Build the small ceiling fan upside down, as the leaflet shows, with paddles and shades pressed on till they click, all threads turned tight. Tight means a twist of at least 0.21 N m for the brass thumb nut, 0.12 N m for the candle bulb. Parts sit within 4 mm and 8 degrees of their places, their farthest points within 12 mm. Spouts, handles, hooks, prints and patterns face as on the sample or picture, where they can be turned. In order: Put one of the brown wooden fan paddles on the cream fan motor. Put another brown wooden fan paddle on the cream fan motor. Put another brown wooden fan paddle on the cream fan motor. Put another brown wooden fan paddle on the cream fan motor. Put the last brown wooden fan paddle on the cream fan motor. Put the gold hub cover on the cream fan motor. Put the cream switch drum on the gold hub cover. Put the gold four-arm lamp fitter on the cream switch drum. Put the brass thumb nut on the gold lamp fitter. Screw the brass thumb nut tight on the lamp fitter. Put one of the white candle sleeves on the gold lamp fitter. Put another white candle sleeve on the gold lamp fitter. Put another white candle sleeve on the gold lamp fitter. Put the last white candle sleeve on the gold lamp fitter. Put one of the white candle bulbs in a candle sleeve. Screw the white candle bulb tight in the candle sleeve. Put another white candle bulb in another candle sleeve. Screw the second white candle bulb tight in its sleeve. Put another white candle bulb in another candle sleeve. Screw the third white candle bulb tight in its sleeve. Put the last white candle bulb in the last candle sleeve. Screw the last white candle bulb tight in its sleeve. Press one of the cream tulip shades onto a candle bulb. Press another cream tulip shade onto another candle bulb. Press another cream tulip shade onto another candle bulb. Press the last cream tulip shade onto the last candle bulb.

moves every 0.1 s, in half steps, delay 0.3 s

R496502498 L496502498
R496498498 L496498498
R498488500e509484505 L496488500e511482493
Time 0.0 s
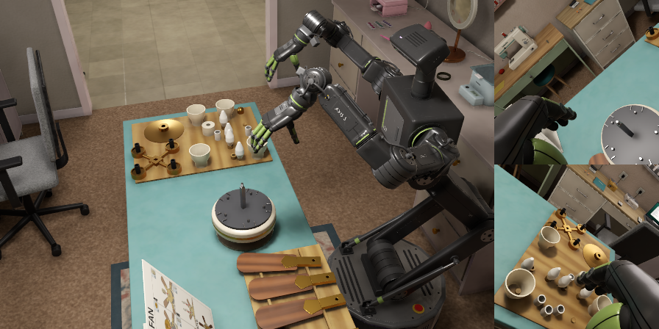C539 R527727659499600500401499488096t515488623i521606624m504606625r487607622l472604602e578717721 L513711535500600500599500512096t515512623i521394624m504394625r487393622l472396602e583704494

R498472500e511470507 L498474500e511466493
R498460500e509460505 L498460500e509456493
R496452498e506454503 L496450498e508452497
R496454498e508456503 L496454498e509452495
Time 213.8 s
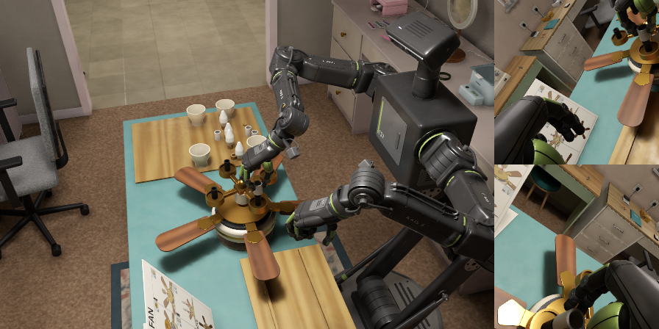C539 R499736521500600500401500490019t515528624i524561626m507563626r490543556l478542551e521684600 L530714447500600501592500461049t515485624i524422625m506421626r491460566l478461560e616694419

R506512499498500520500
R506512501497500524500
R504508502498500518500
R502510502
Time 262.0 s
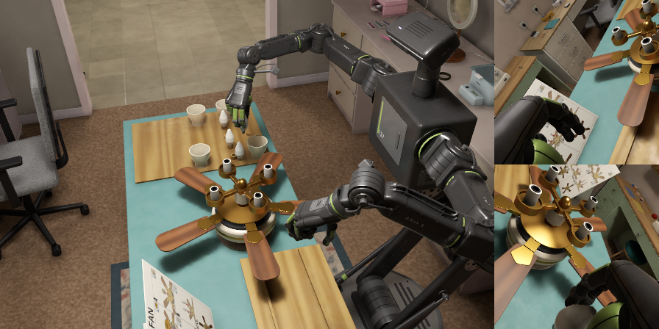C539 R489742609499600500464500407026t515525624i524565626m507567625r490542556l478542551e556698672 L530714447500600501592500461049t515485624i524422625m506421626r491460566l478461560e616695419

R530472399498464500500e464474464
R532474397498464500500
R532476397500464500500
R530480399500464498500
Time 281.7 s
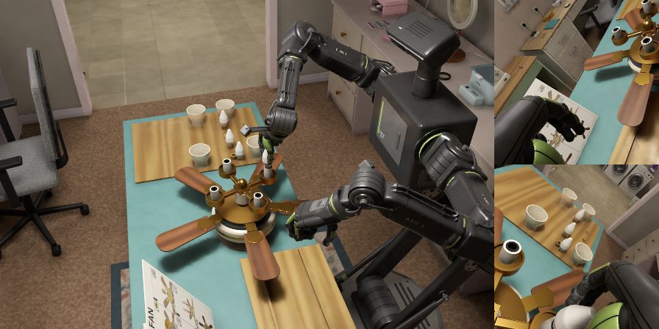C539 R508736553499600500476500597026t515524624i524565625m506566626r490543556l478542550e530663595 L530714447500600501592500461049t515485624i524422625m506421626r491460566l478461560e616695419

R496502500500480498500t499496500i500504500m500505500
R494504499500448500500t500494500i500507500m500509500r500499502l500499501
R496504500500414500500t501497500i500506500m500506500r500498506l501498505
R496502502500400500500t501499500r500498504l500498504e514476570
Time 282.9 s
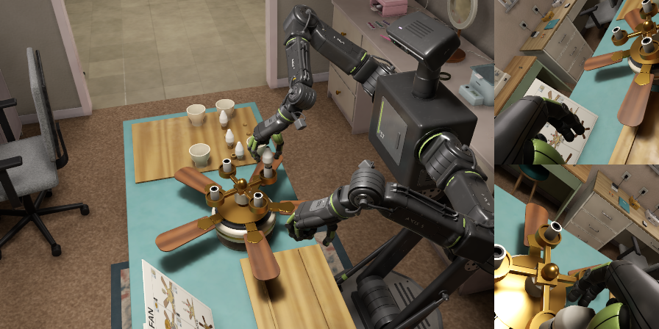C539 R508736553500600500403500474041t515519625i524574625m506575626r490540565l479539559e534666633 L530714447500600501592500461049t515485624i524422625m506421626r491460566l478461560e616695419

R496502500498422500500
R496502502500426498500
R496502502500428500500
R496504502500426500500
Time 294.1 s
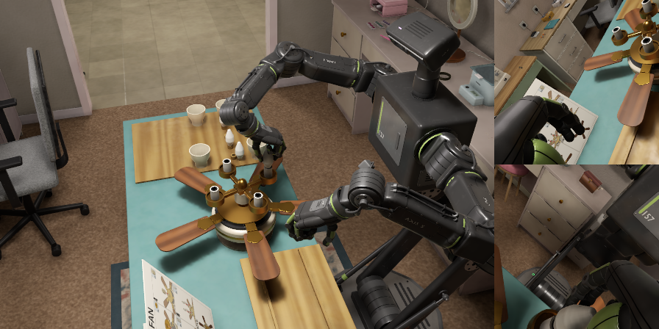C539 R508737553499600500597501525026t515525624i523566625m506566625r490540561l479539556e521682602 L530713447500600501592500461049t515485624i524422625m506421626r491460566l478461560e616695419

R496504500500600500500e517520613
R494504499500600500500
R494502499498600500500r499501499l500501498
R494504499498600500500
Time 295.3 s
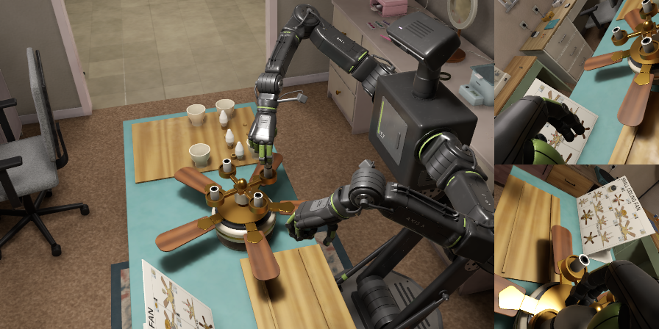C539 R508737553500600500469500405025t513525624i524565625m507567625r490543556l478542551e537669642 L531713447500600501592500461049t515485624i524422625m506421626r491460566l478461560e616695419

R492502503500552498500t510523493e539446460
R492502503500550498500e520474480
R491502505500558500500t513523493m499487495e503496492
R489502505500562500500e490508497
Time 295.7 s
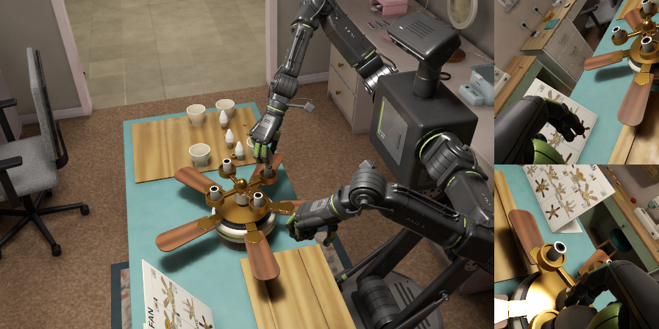C539 R508737553500600499433499425025t509526624i525564625m507567625r490543556l478542551e546650630 L531714447500600501592500461049t515485624i524422625m506421626r491460566l478461560e616695419

R489502505500546500500t515523493i497491497e492508499
hold
Rt516524493i496489497
R496502500i497487496m499490496
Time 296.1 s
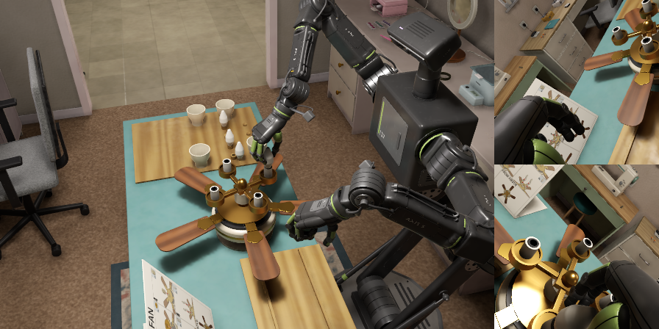C539 R508737553500600499410499456024t509526623i525564625m507567625r490543556l478542551e545650627 L530714447500600501592500461049t515485624i524422625m506421626r491460566l478461560e615695419

R496502500500504500500
R496504500500524500500e499498494
R496504498500542500500t515524492m500492497e488506485
R496504498500534500500
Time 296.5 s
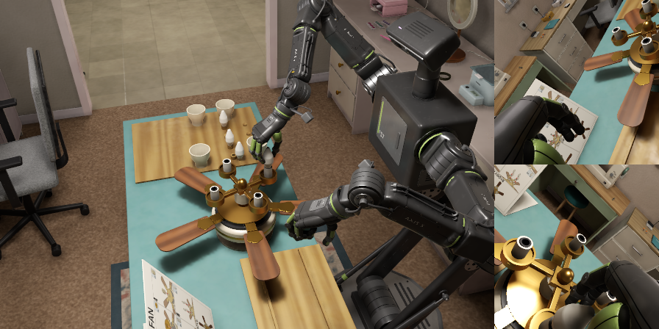C539 R508737553500600499408499460024t511526624i525566625m506565624r490543556l478542551e544651627 L530714447500600501592500461049t515485624i524422625m506421626r491460566l478461560e616695419

R496502500500516498500
Rt516524492i496487495
hold
Re503500506
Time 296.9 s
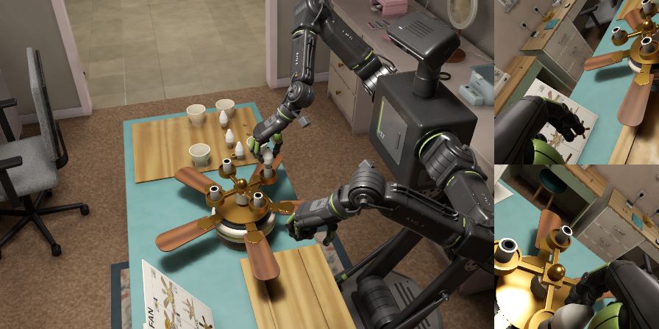C539 R507737554499600499402499479024t511526624i525565625m506564624r490543556l478542551e541652624 L530714447500600501592500461049t515485624i524422625m506421626r491460566l478461560e616695419

R498504496e488520519
Re474544531
Re468558537
Re468564533
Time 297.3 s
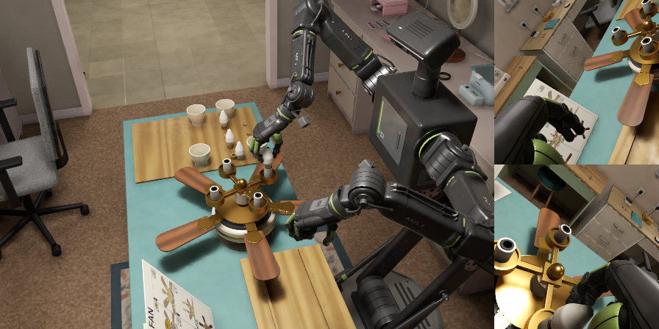C539 R507737554499600500402499480024t511526624i524566625m506564624r490543556l478542551e539655625 L530713447500600501592500461049t515485624i524422625m506421626r491460566l478461560e616695419

Re471566527
Re473566521
Re476566519
R499504494e477568511
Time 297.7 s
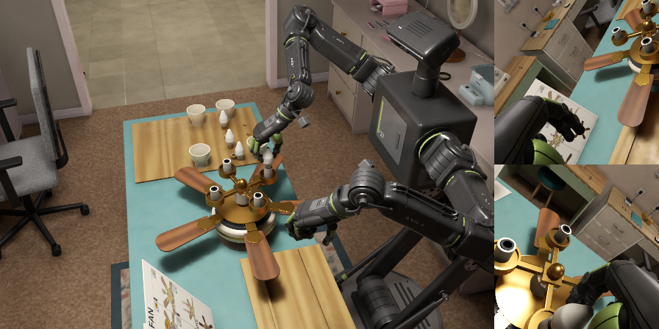C539 R507737554499600500402499480024t511526624i524566625m506564624r490543556l478542551e534665631 L530713447500600501592500461049t515485624i524422625m506421626r491460566l478461560e616695419

Re479568508
Re481568504
Re484568502
Re486568496
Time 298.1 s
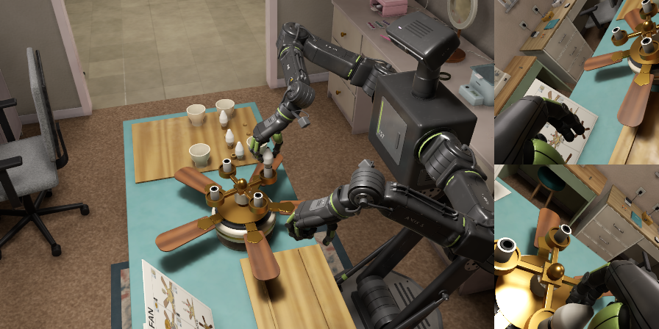C539 R507737554499600500402499480024t511526624i524566625m506564624r490543556l478542551e527685635 L530713447500600501592500461049t515485624i524422625m506421626r491460566l478461560e616695419

Re487572488
Re489566487
hold
hold
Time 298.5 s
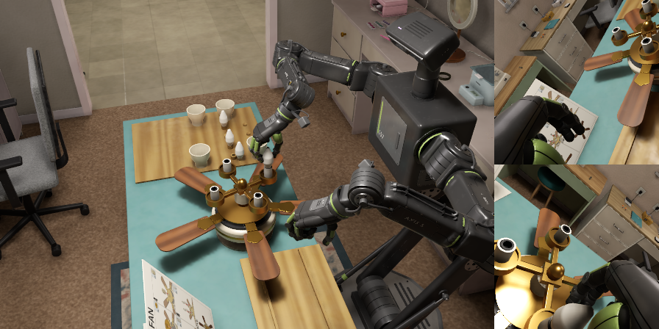C539 R507737554499600500402499480024t511526624i524566625m506564624r490543556l478542551e524696635 L530714447500600501592500461049t515485624i524422625m506421626r491460566l478461560e616695419

hold
Rt510515497i498491498m500496499
R499502494t502502500i500498500m500499500
R499500494t500498500i500502500m500502500
R496502500t501497500i500504500m500504500
R490506521t502493500i500508500m500508500r500499501l500499501
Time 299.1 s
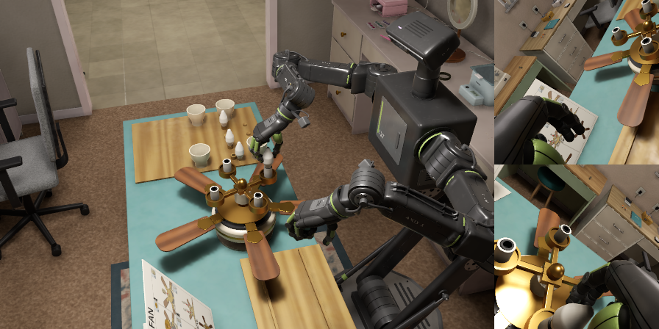C539 R507737554499600500402499480024t511526624i524566625m506564624r490543556l478542551e523705633 L530713447500600501592500461049t515485624i524422625m506421626r491460566l478461560e616695419

R482512548t504490500i500510500m500512500r500500503l500500503
R473518577500502500500t503492500m500510501r500499504l500499504
R467520597t502497500r500499503l501498506
R464518603500502498500t501500500r500497504l501498504
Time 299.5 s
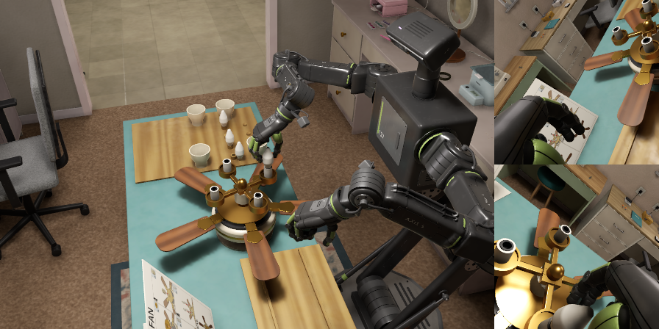C539 R507737555499600500402499480033t511521624i524571625m506569624r490543556l478542551e524705635 L530714447500600501592500461049t515485624i524422625m506421626r491460566l478461560e616695419

R464518603m501500500r500498504l500500502
R464518601500502500500r500499505l500500502
R464518601r500500502
R464518603500502500500r500500502
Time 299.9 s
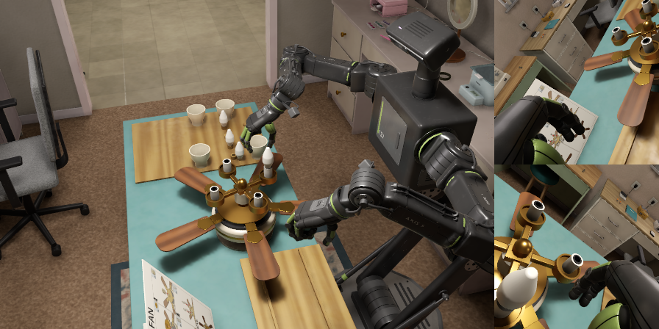C539 R500741577500600500402500482048t514515624i524578625m506578625r490540562l478540558e537709657 L530713447500600501592500461049t515485624i524422625m506421626r491460566l478461560e616695419

R464518603l501499501
R464518601500502500500
R464518603
R464518601500502500500
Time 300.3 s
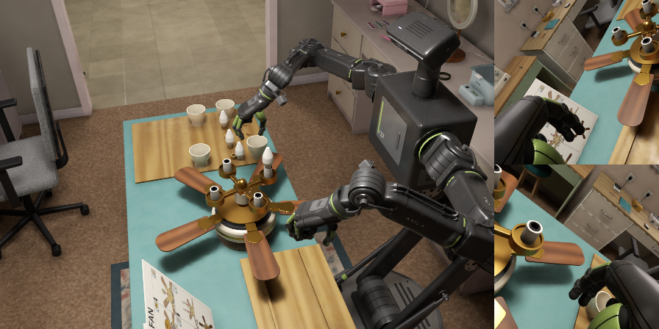C539 R493744599500600500401500483048t514515624i524578625m507578625r490540566l478540559e552709671 L530713447500600501592500461049t515485624i524422625m506421626r491460566l478461560e616695419

R462518602500504500500
R463518600
R464518601
R464518603500502500500
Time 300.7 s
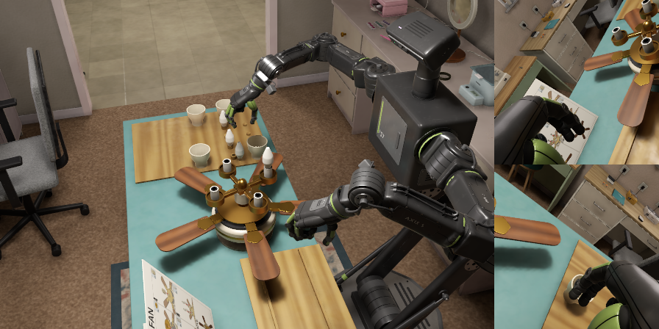C539 R486747621500600499401500484048t514515624i524578625m507578625r490540566l479539560e564708677 L530713447500600501592500461049t515485624i524422625m506421626r491460566l478461560e616695419

R464520601
R464522601
R464524601502502500500
R465528599
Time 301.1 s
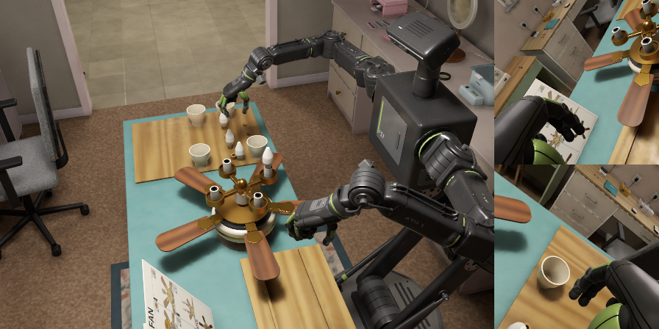C539 R479751643500600499401500486048t514515624i524578625m507578625r490540566l479539560e568708679 L530713447500600501592500461049t515485624i524422625m506421626r491460566l478461560e616695419

R465532597500502502500
R467538597
R467544593502502500500e488500497
R471556581502502500500
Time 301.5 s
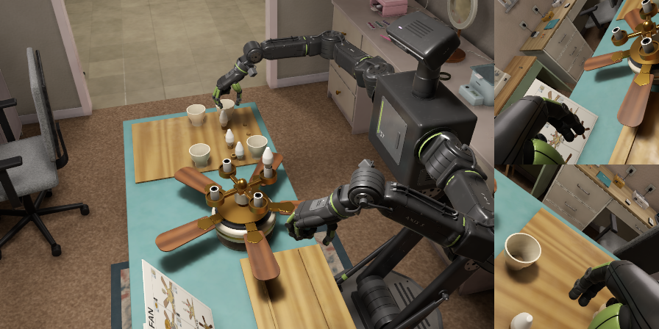C539 R472756665500600499401500487048t514515624i524578625m507578625r490540566l479539560e567709678 L530713447500600501592500461049t515485624i524422625m506421626r491460566l478461560e616695419

R475562564
R486560539502502500500
R492546515
R498526504
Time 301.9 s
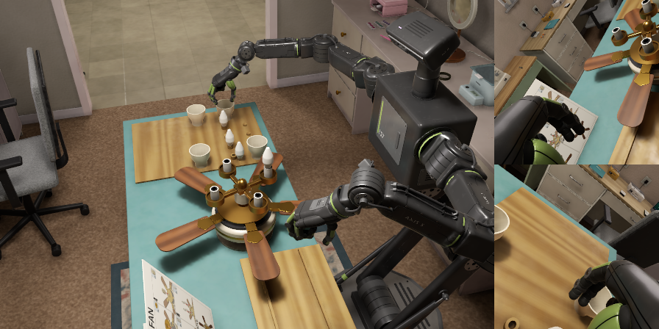C539 R466764682500600498401499488048t514515624i524578625m507578625r490540566l479539560e561711675 L530713447500600501592500461049t515485624i524422625m506421626r491460566l478461560e616695419

hold
hold
hold
R494522499
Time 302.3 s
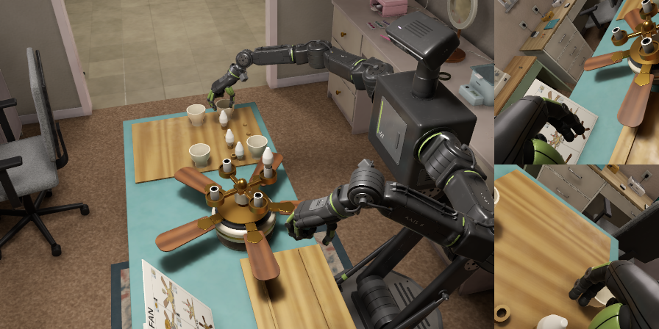C539 R465774687500600499401499489048t514515624i524578625m507578625r490540566l479539560e557715673 L530713447500600501592500461049t515485624i524422625m506421626r491460566l478461560e616695419

R492544499
R492558499
R494558501
R496548502
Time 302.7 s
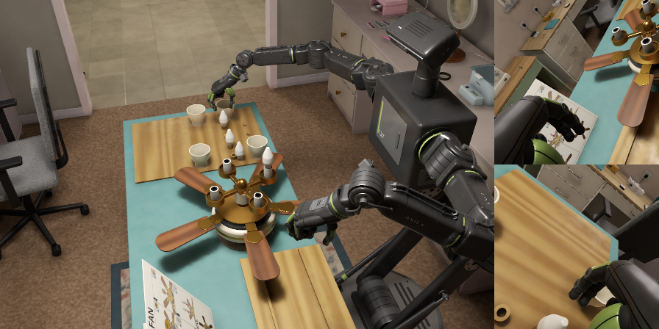C539 R465776687499600499401499489048t514515624i524578625m507578625r490540566l479539560e557715673 L530713447500600501592500461049t515485624i524422625m506421626r491460566l478461560e616695419

R498534502
R498520500
R496508502
hold
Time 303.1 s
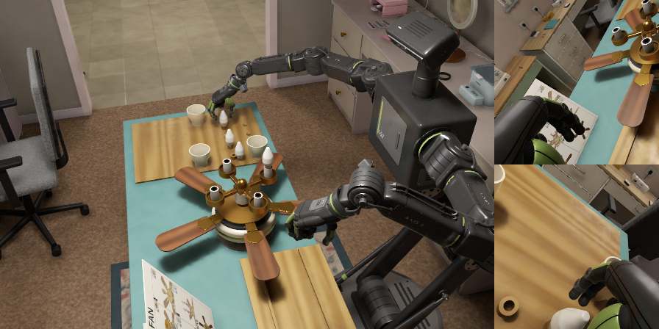C539 R464788687499600499401499489048t514515624i524578625m507578625r490540566l479539560e554721670 L530713447500600501592500461049t515485624i524422625m506421626r491460566l478461560e616695419

hold
hold
hold
hold
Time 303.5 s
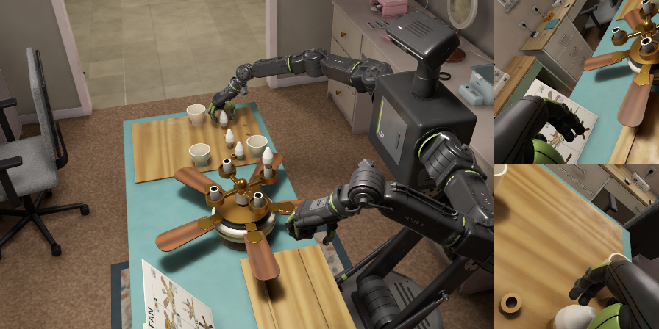C539 R464789687499600499401499489048t514515624i524578625m507578625r490540566l479539560e554721670 L530713447500600501592500461049t515485624i524422625m506421626r491460566l478461560e616695419

R498502500
hold
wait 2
Rt501505500i500495500m500495500
hold
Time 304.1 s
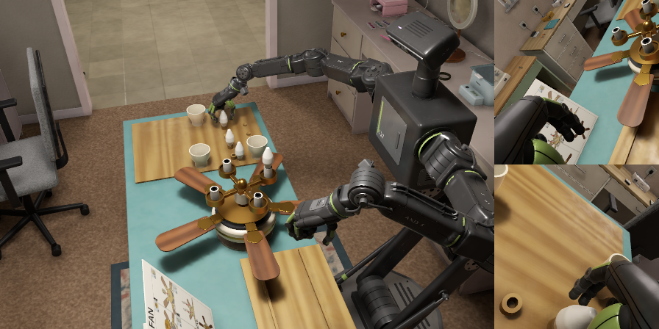C539 R464789687499600499401499489048t514515624i524578625m507578625r490540566l479539560e554721670 L530713447500600501592500461049t515485624i524422625m506421626r491460566l478461560e616695419

Ri500495500m500495500
Rt500504500i500496500m500495500
Ri500496500m500495500
Rt500503500i500496500m500495500
Rt500503500i500496500m500495500
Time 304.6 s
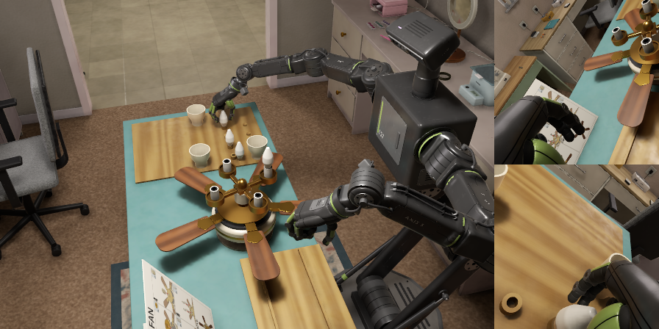C539 R464789687499600499401499489038t515520624i524573625m507573625r490540566l479539560e554721670 L530713447500600501592500461049t515485624i524422625m506421626r491460566l478461560e616695419

Rt500503500i500496500m500495500
Rt500499500i500496500m499500500
R496502502i500496500
Rt500501500i500501500m500498499
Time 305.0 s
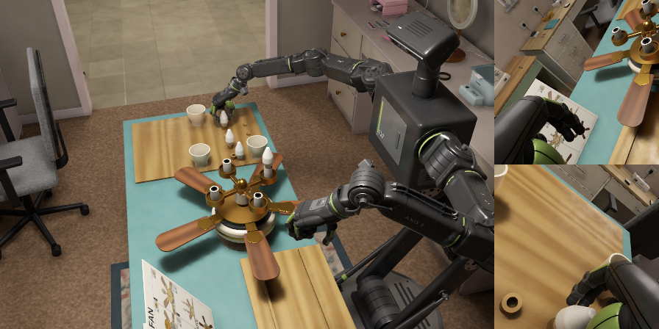C539 R464789687499600499401499489030t515523624i524568625m507567626r490540566l479539560e554721670 L530713447500600501592500461049t515485624i524422625m506421626r491460566l478461560e616695419

Rt501509499i499497499m500494499r500501499l500500499
Rt501514498i499495499m500493498r500500497l501500497
Rt501515497i499493498m500493497
R496490500t501515497m500492497r500500497l501500497
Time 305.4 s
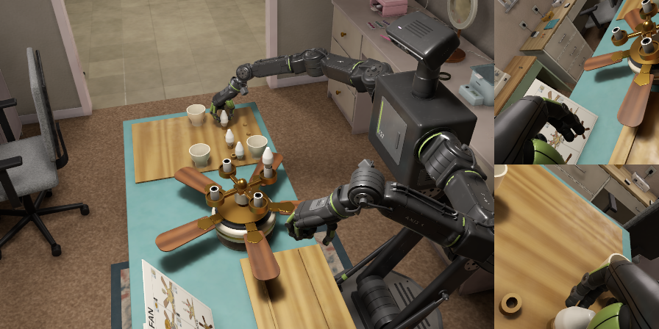C539 R464789687499600499401499489029t515522624i524566625m506566625r490540566l479539560e554721670 L530713447500600501592500461049t515485624i524422625m506421626r491460566l478461560e616695419

R496468498t501516496i499492498m500491497r500500497l501500497
R498444484500494500500r500500497
R499430460500486500500t501517496i499492498m500491497r500500497l500500498
R501428436500480500500m499490497r500500497l500500498
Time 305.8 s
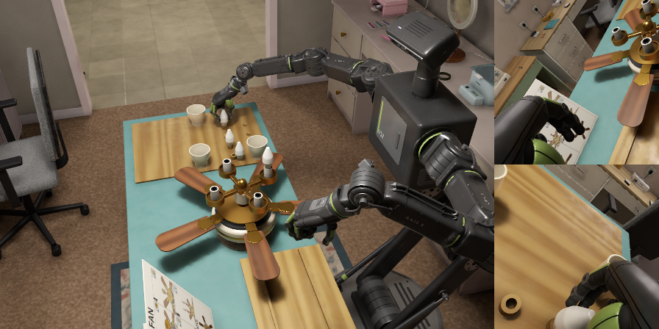C539 R465785687499600499401499489026t515524624i523565625m506565625r490540562l479539556e555719671 L530713447500600501592500461049t515485624i524422625m506421626r491460566l478461560e616695419

R503436422500474500500t500518495m499490496l500500498
R504444414500472500500t501519495i499491497r500501498l500501498
R504450408500470498500t501521494i499490497m500489495
R504454408500470498500t501522494m500488495l500501499
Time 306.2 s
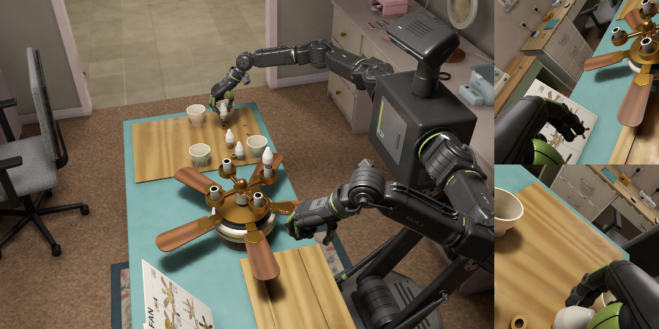C539 R465772677499600499403499478026t515524624i524564625m506565626r491540559l479539553e559714674 L530713447500600501592500461049t515485624i524422625m506421626r491460566l478461560e616695419

R505458406498470500500r499501499l500501499e509484507
R503458404498468500500e504480504
R505462402498468500500e498486500
R505464402500468498500r500502499l500501499
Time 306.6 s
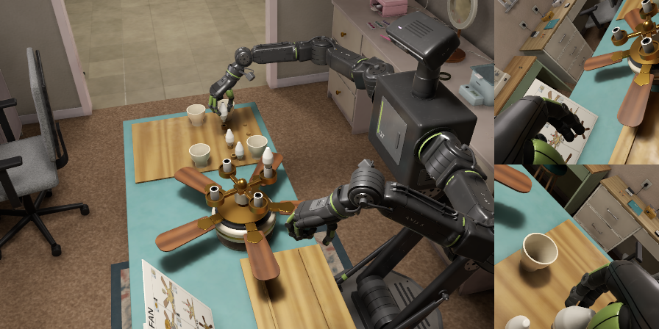C539 R467759654499600500411499454025t515524624i524564625m506565625r490541557l479540552e559711675 L530713447500600501592500461049t515485624i524422625m506421626r491460566l478461560e616695419

R505464402500468498500
R503464404498470500500
R503464402498468500500
R505466402500468500500
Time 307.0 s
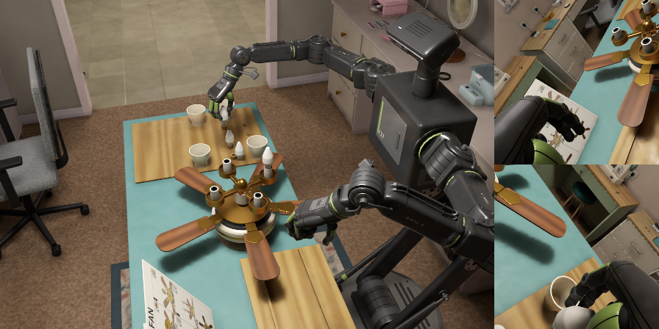C539 R469752636500600500423500436025t515524624i524564625m506565625r490542556l478541551e556710673 L530713447500600501592500461049t515485624i524422625m506421626r491460566l478461560e616695419

R505468402500468500500
R505466404500470500500
R505468402500468498500e467484470
R503468402498468500500
